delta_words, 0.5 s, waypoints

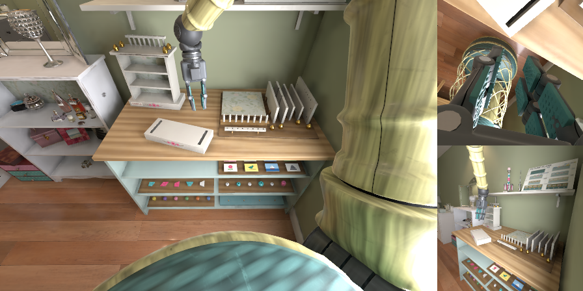R -78 372 571, 6 97 -24, 97 -1 24, 28. Base. Camera 615, 0 73 69, 100 0 0

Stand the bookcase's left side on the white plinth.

R right 160 down 40 away 118 tipnear 9 cw 9 tipright 2 B500500500
